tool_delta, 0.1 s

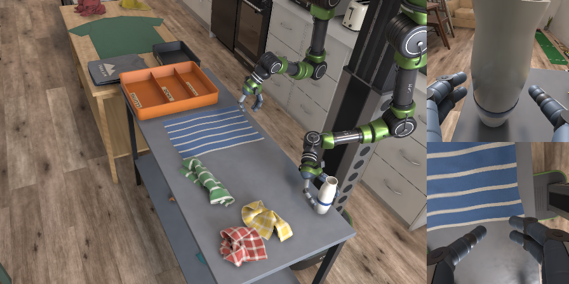R 215 921 1310, 0 100 0, 94 0 33, 31, tips 0 -25 146, 12 24 146, -12 23 146. L 482 1009 865, 39 42 -82, -90 0 -43, 87, tips 0 53 146, 12 -51 147, -12 -51 147. Base. Camera 1083, 4 65 76, 100 -5 0

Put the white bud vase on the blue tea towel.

R500500500500500500501t500500500i500500500m500501500 L499500503500500500501t500500500i500500500m500500500 B500500500
